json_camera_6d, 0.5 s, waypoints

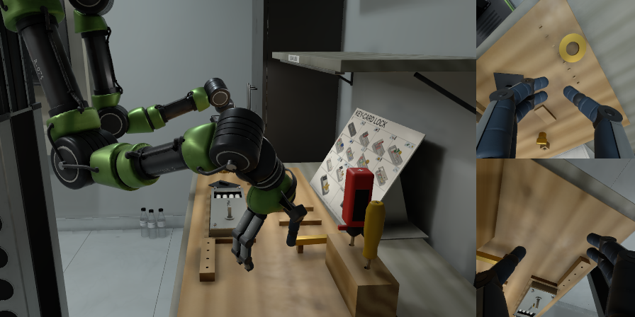R 56 162 723, -1 91 41, -82 22 -52, 88, tips 0 -52 146, 12 52 147, -12 53 147. L -24 -16 1422, 0 96 28, 61 -22 76, 21, tips 0 20 145, 12 -19 146, -12 -19 146. Base. Camera 465, 0 -96 -27
{"right": {"position": [0.056, 0.162, 0.723], "rotation": [0.567, 0.339, -0.751, -0.823, 0.225, -0.521], "gripper": 0.088, "thumb": [0.000, -0.052, 0.146], "index": [0.012, 0.052, 0.147], "middle": [-0.012, 0.053, 0.147]}, "left": {"position": [-0.024, -0.016, 1.422], "rotation": [-0.790, -0.165, 0.591, 0.614, -0.220, 0.758], "gripper": 0.021, "thumb": [0.000, 0.020, 0.145], "index": [0.012, -0.019, 0.146], "middle": [-0.012, -0.019, 0.146]}, "base": [0.000, 0.000, 0.000]}

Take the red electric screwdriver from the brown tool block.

{"right": {"position": [0.178, 0.183, 0.649], "rotation": [0.186, 0.472, -0.862, -0.982, 0.079, -0.169], "gripper": 0.090, "thumb": [0.000, -0.054, 0.146], "index": [0.012, 0.052, 0.147], "middle": [-0.012, 0.053, 0.147]}, "left": {"position": [-0.024, -0.015, 1.422], "rotation": [-0.790, -0.166, 0.591, 0.614, -0.220, 0.758], "gripper": 0.021, "thumb": [0.000, 0.020, 0.146], "index": [0.012, -0.019, 0.147], "middle": [-0.012, -0.019, 0.147]}, "base": [0.000, 0.000, 0.000]}
